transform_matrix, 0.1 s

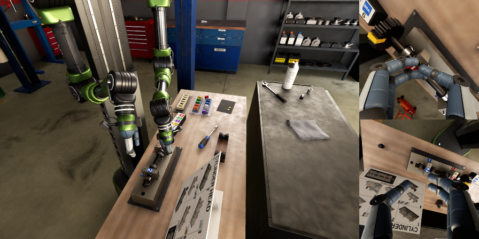R 447 -221 1110, 0 0 -100, -82 57 0, 35, tips 0 -27 146, 12 25 147, -12 25 147. L 377 -33 921, -24 9 -97, 91 -31 -26, 0, tips 0 8 127, 12 -9 132, -12 3 126. Base. Camera 907 -401 1599, -59 52 -62, 68 73 -2
right matrix: -0.573 -0.820 -0.001 0.447 -0.820 0.573 0.003 -0.221 -0.002 0.002 -1.000 1.110; gripper: 0.035; thumb: 0.000 -0.027 0.146; index: 0.012 0.025 0.147; middle: -0.012 0.025 0.147
left matrix: 0.322 0.915 -0.244 0.377 0.947 -0.310 0.089 -0.033 0.006 -0.260 -0.966 0.921; gripper: 0.000; thumb: 0.000 0.008 0.127; index: 0.012 -0.009 0.132; middle: -0.012 0.003 0.126
base: 0.000 0.000 0.000

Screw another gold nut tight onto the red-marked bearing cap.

right matrix: -0.573 -0.820 0.000 0.448 -0.820 0.573 0.003 -0.221 -0.002 0.002 -1.000 1.109
left matrix: 0.327 0.913 -0.244 0.376 0.945 -0.315 0.088 -0.032 0.004 -0.259 -0.966 0.921; thumb: 0.000 0.000 0.123; index: 0.012 0.003 0.124; middle: -0.012 0.006 0.124
